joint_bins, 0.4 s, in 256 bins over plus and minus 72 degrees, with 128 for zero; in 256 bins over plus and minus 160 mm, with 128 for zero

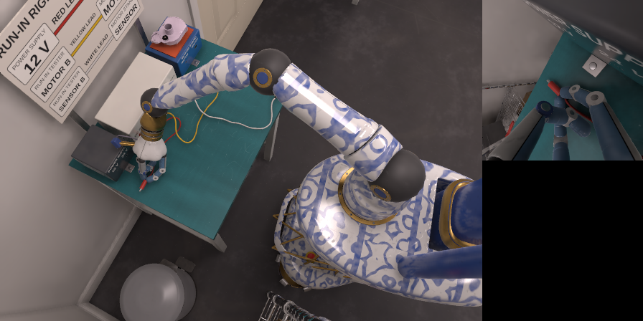R joints 26 74 41 66 0 49 86, 664 99 11, 8 62 -78, -11 -77 -62, 14, tips 0 28 101, 8 -1 144, -8 -1 144. Torso joints 538. Base. Camera 291 287 1021, 11 -30 -95, -96 -29 -2

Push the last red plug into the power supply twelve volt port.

128 127 128 128 128 128 128 0 128 128 128 128 128 128 128 128 128 128 128 128 128
